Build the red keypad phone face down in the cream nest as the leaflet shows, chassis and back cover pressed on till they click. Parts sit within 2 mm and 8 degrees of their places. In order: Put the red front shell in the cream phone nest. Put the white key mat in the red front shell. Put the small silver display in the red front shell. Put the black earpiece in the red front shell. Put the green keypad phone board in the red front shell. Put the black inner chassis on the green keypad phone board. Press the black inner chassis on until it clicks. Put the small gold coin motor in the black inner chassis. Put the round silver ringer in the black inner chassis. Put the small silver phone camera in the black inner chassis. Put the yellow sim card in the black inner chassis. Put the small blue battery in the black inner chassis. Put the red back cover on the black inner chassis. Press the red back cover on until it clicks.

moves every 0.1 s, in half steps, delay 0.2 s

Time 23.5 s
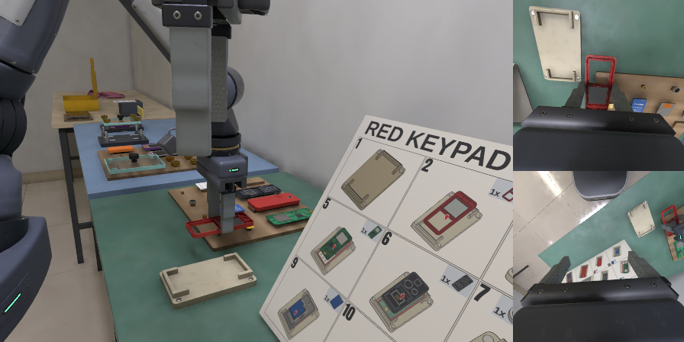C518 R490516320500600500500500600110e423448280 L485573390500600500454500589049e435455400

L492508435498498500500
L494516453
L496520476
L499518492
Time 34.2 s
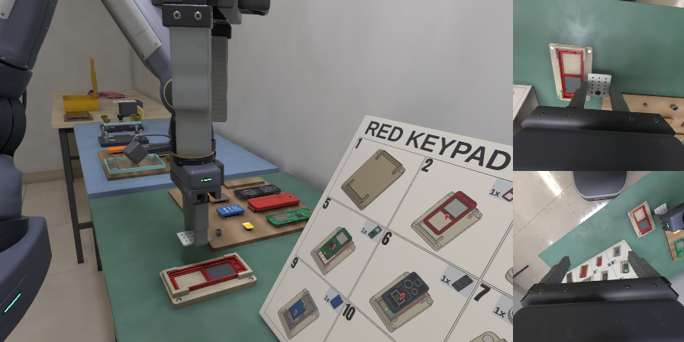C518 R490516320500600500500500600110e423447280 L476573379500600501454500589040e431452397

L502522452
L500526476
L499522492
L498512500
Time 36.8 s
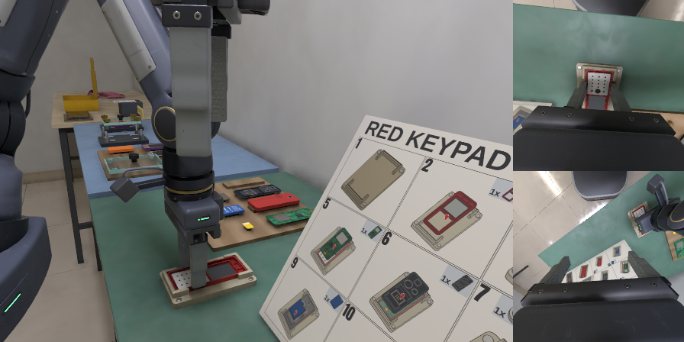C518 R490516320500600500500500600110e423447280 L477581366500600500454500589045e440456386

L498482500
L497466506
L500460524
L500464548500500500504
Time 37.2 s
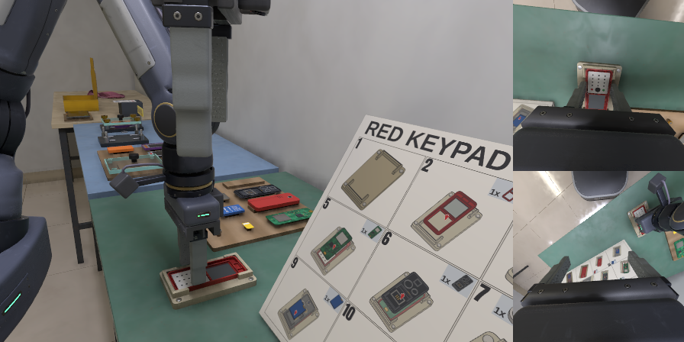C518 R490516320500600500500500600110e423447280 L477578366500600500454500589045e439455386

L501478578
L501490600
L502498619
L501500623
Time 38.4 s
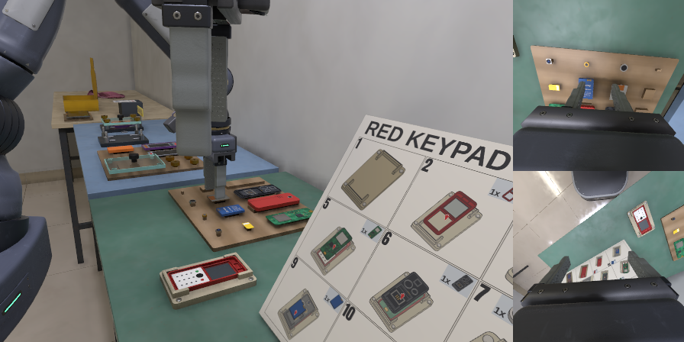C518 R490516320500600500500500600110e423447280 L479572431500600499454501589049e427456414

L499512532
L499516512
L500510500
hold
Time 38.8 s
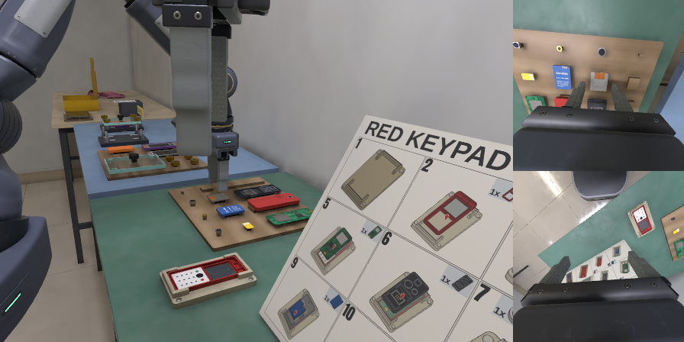C518 R490516320500600500500500600110e423447280 L479574443500600500454500589049e429459419

L498498498
hold
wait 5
L498506498
L498514498500498500500
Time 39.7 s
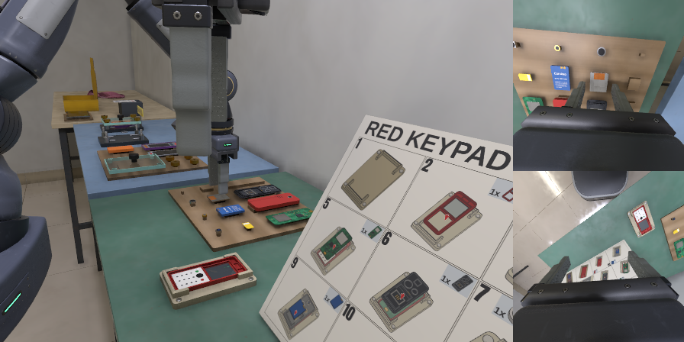C518 R490516320500600500500500600110e423447280 L479576443500600500454500589049e430460419

L498518498
L498518500
L498516500
L498510498
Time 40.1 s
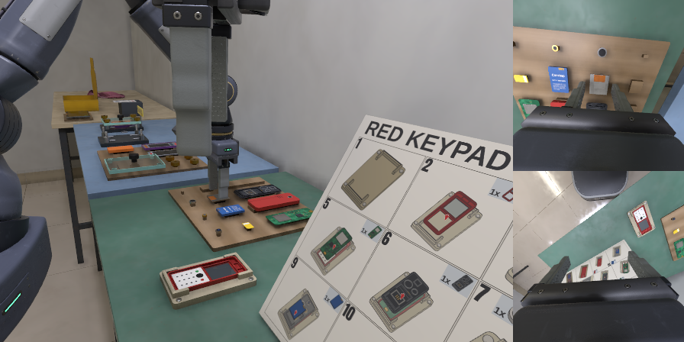C518 R490516320500600500500500600110e423447280 L479579443500600500454500589049e432461419

hold
hold
L500498500500500500485
hold
hold
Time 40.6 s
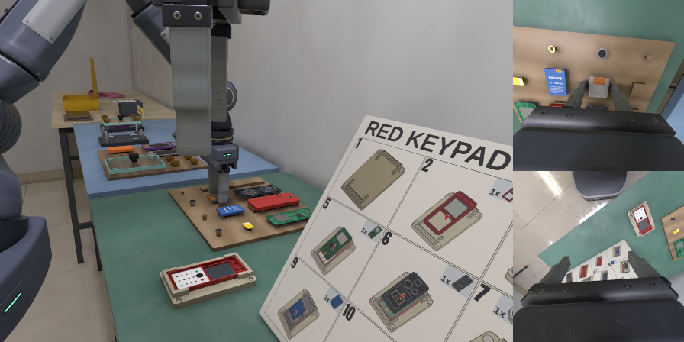C518 R490516320500600500500500600110e423447280 L479581443500600500454500589049e433463420

hold
hold
hold
hold
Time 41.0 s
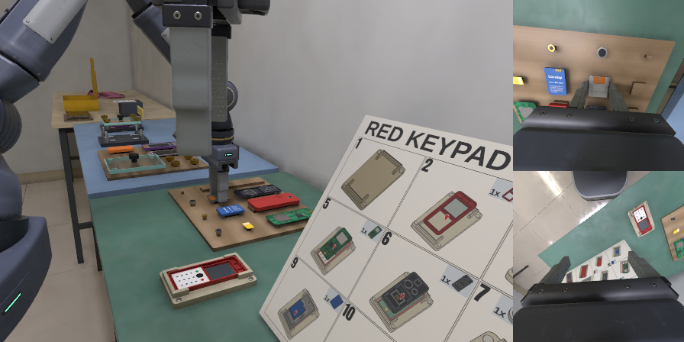C518 R490516320500600500500500600110e423447280 L480581443500600500454500589036e434463420

hold
L498482496
L499466492
L500460474
L502466452
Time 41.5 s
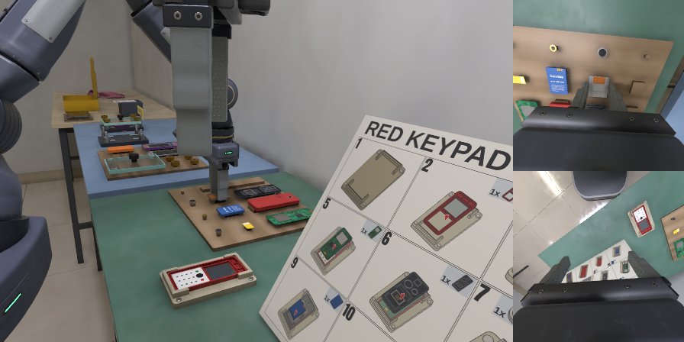C518 R490516320500600500500500600110e423447280 L480579442500600500454500589036e433462420

L507478424
L510492403
L512498385
L513498377
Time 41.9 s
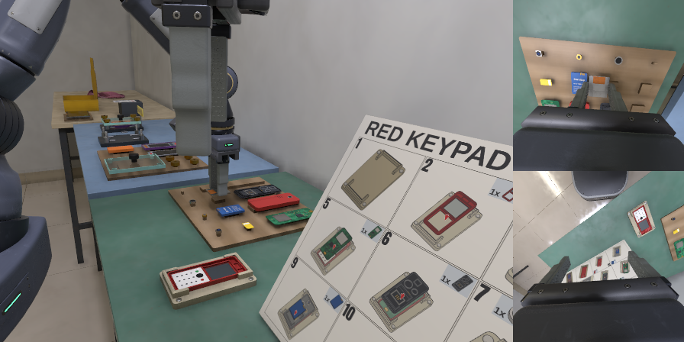C518 R490516320500600500500500600110e423447280 L481573431500600500454500589036e429458415

L513498377
L513498373e520496460
L513498375
L513498379
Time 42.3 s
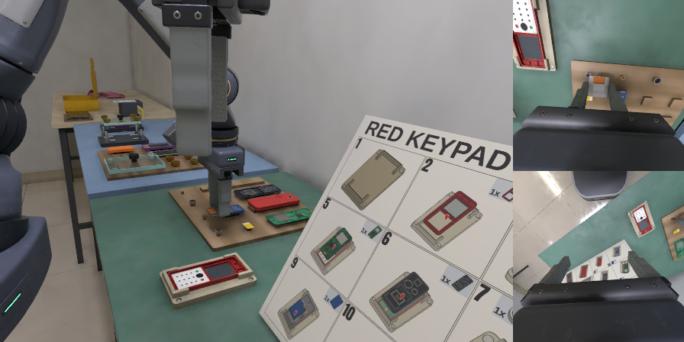C518 R490516320500600500500500600110e423447280 L484573405500600500454500589036e432455406

L509500392
L508500408
L506510426
L504522450
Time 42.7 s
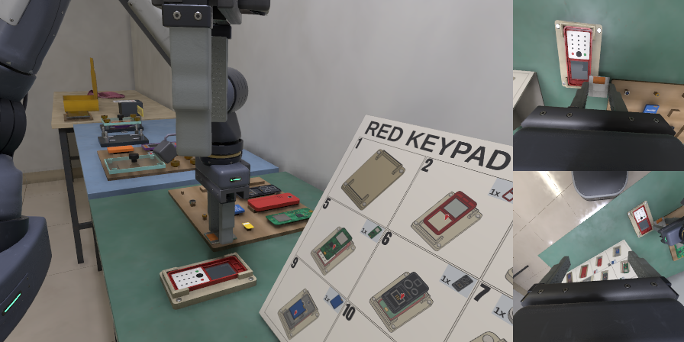C518 R490516320500600500500500600110e423447280 L487573380500600500454499589036e437455396

L502526474
L501522492
L498512500
hold
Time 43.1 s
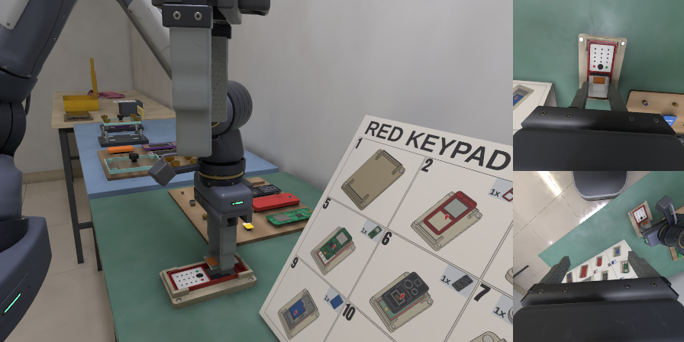C518 R490517320500600500500500600110e423447280 L488578371500600500454500589036e442457389

hold
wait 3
L498500502
hold
hold
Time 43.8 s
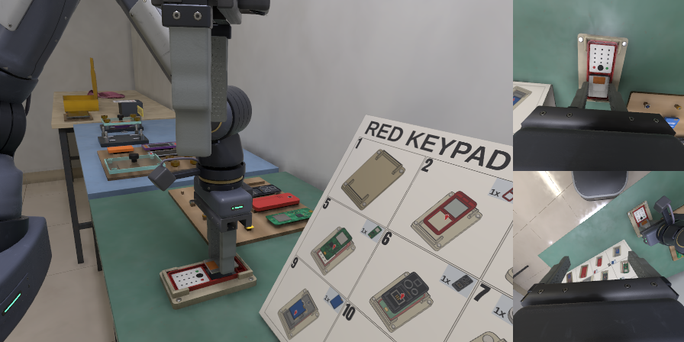C518 R490516320500600500500500600110e423447280 L488579371500600500454500589036e443458389

hold
L500502500
L500506500
L500508500
L498506500
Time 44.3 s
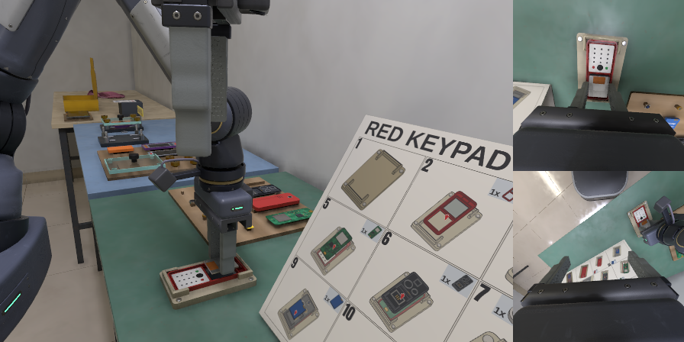C518 R490516320500600500500500600110e423447280 L488579372500600500454500589036e443458389

hold
L498500500500500498505
hold
hold
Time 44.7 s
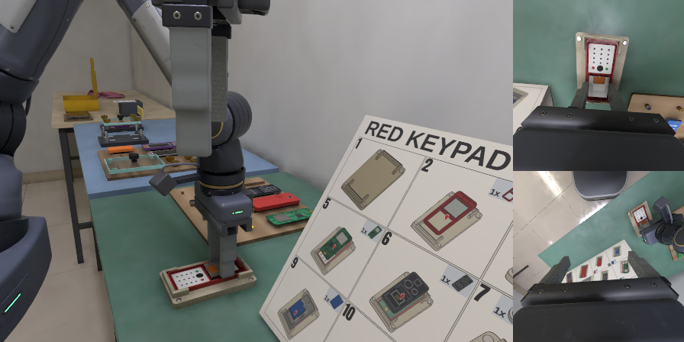C518 R490516320500600500500500600110e423447280 L488581372500600500454500589036e444459389

hold
hold
hold
hold
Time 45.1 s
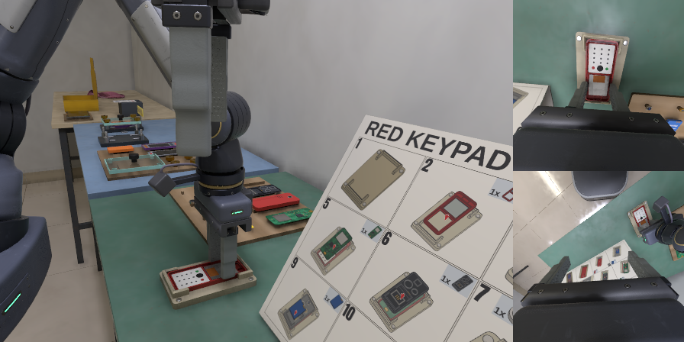C518 R490516320500600500500500600110e423447280 L488581372500600500454500589041e444459389

hold
L498484500
L500468504500498500500
L506462521500488500500
L512466541500478500481
L521478564500464500500
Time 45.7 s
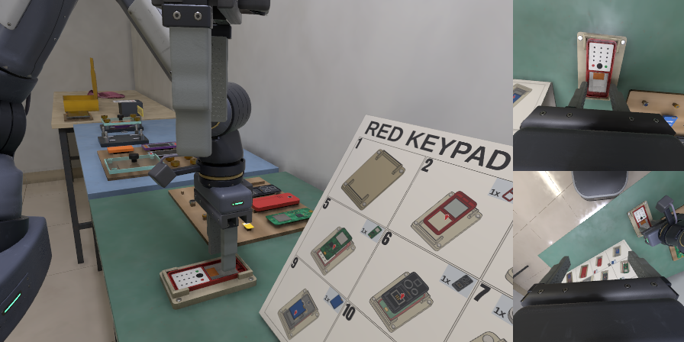C518 R490516320500600500500500600110e423447280 L488577372500600500452500588041e442457389

L525492584500452500500
L531498601500444500500
L535500609500440500500
L536500616500436500500
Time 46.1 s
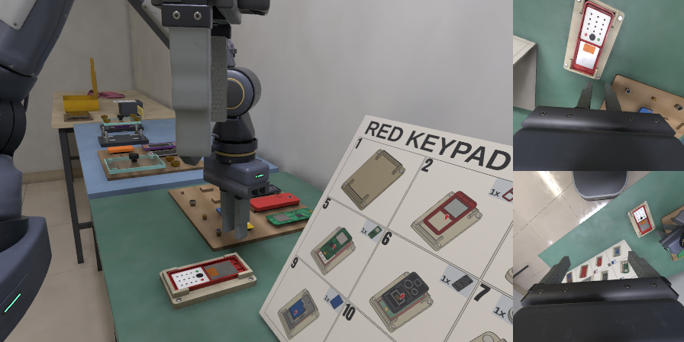C518 R490516320500600500500500600110e423447280 L493573387500600500429500570022e440457394

L534498615500438500500
L534498613500438500500
L535498611502438500500
L536498614502438498500
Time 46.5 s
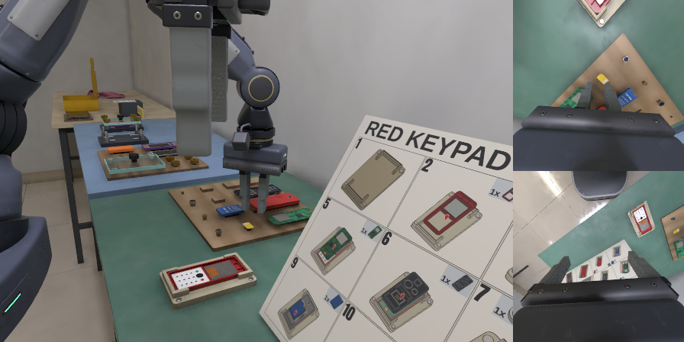C518 R490516320500600500500500600110e423447280 L501573412500600499405500531022e443461400

L535498609500440498500
L529498601500444498500
L527500587502452500500
L521504562502464500500
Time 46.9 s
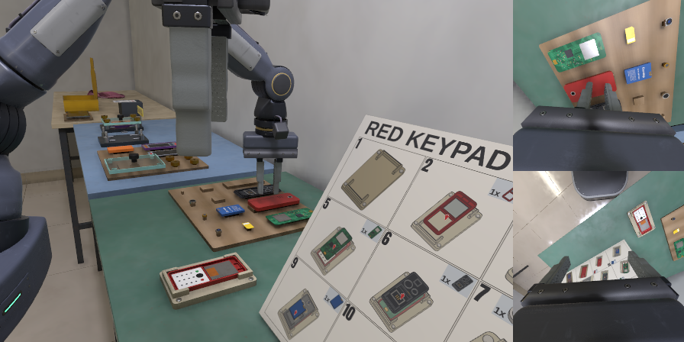C518 R490516320500600500500500600110e423447280 L509573436500600499401500486022e450468406

L514510545500474500500
L506514525500486498500
L501518508
hold
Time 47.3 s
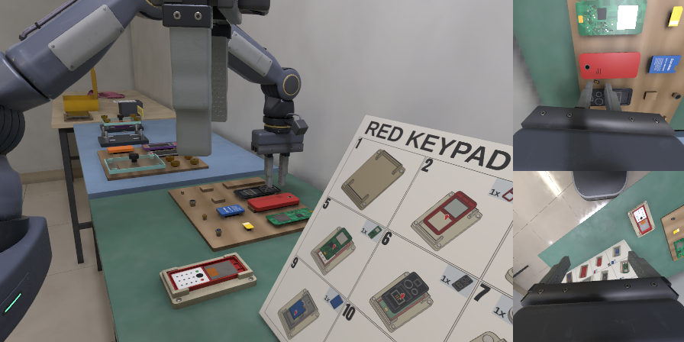C518 R490516320500600500500500600110e423447280 L513575449500600500407499462022e455476411

L498502498500500500500
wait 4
L498496496
hold
hold
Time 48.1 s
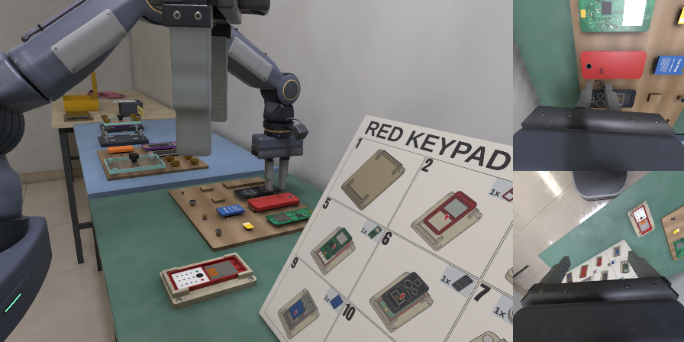C518 R490516320500600500500500600110e423447280 L513577449500600500408500462022e456478412

hold
L500508500
L500516502
L498520502
L498520500
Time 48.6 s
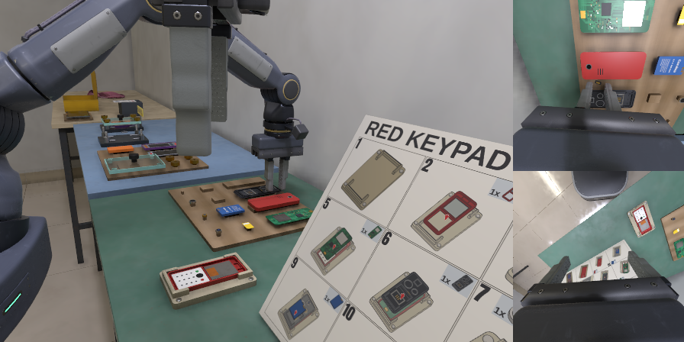C518 R490516320500600500500500600110e423447280 L513578449500600500408500462022e457478412

L498518498
L498512498
hold
hold
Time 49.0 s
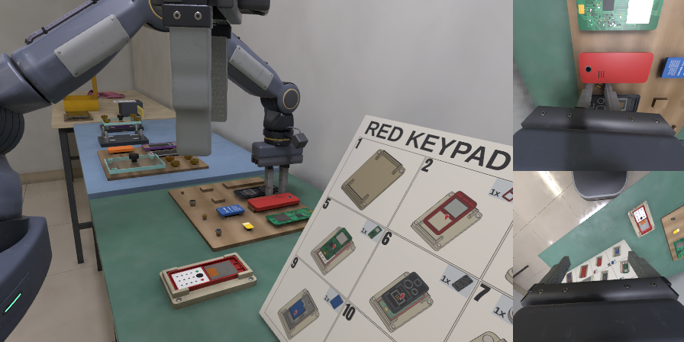C518 R490516320500600500500500600110e423447280 L513582449500600500408500462022e458481413

L498498500500500500490
hold
hold
hold
hold
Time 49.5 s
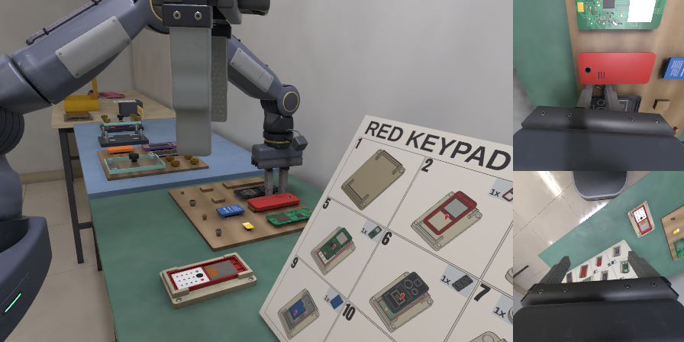C518 R490516320500600500500500600110e423447280 L513583449500600500408500462022e458481413

L498496498502500500497
hold
hold
L498498500500500500496
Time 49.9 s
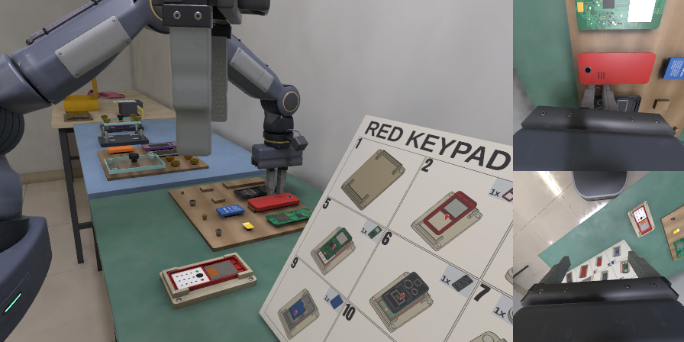C518 R490516320500600500500500600110e423447280 L513583449500600500408500462013e458481413

L498498498500500500508
hold
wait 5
L498484500
L498468500
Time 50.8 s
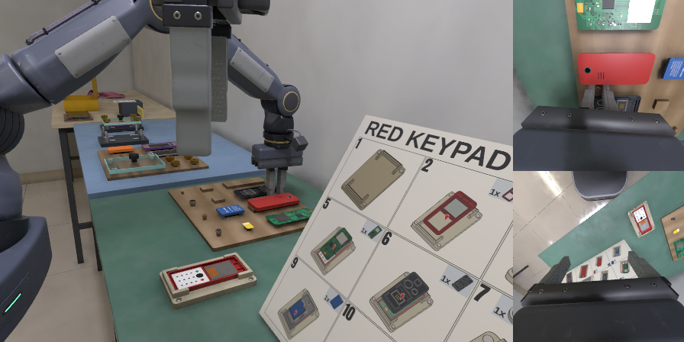C518 R490516320500600500500500600110e423447280 L513583449500600500408500462013e458481412

L498456498
L499452494500502500500
L494462481500510500500
L485478465500524500500
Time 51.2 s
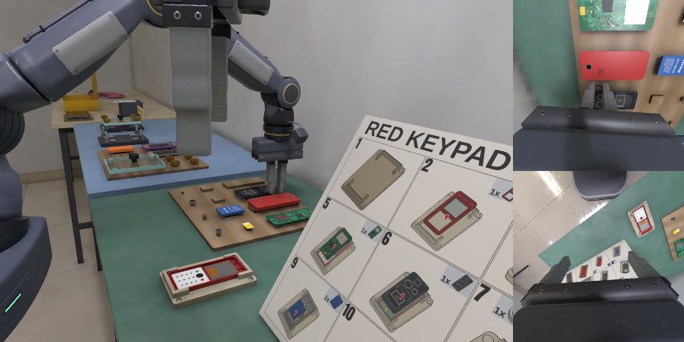C518 R490516320500600500500500600110e423447280 L513578449500600500408500462013e457479412

L475490438500542500500
L467496417500558500500
L461498398500570500500
L457498390500574500500
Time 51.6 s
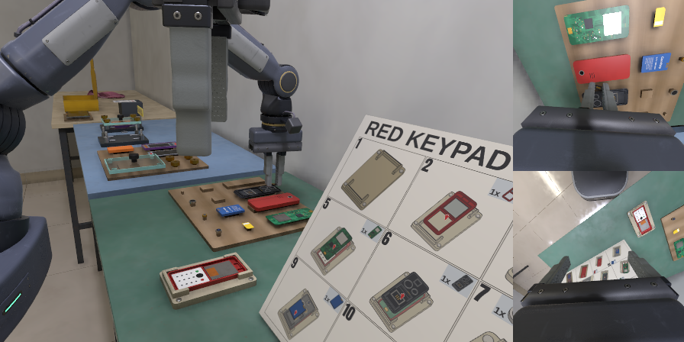C518 R490516320500600500500500600110e423447280 L510573442500600500402500478013e452472409

L457498392500574500500
L457498394500574502500
L462498406500566502500
L467500419500556500500
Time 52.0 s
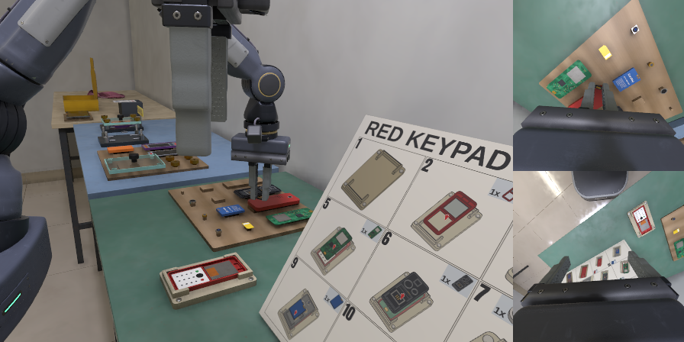C518 R490516320500600500500500600110e423447280 L502573420501600501405500531013e444462404

L475512440498540500500
L482524456498528500500
L490536477500516500500
L497542492500506500500
